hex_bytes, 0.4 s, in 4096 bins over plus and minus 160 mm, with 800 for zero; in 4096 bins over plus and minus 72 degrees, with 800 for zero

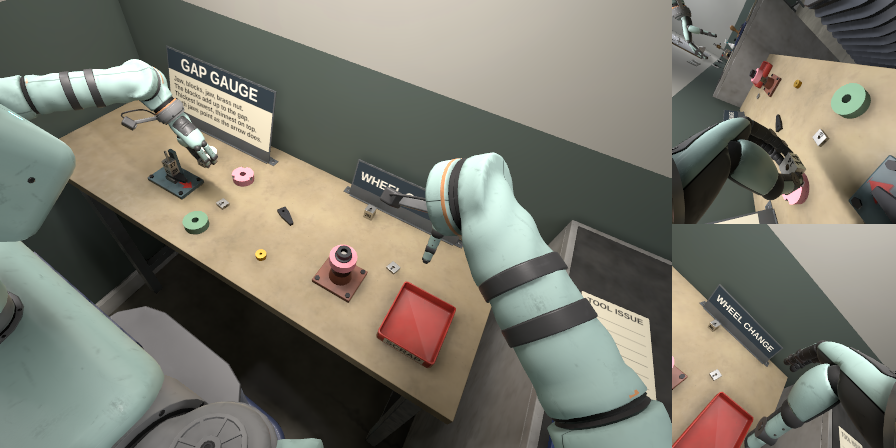R 193 412 321, 0 100 0, 56 0 83, 81, tips 13 -10 103, 18 89 104, 3 90 105. L -282 584 653, 11 98 16, -84 1 54, 19, tips 12 -25 104, 17 -56 105, 3 -56 105. Base. Camera 1507, 6 78 63, 100 -8 0

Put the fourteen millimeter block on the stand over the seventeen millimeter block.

800800800800800800000800800800800800800800800800940BCE6E38057FE813F28800800800800800800800800800800800800
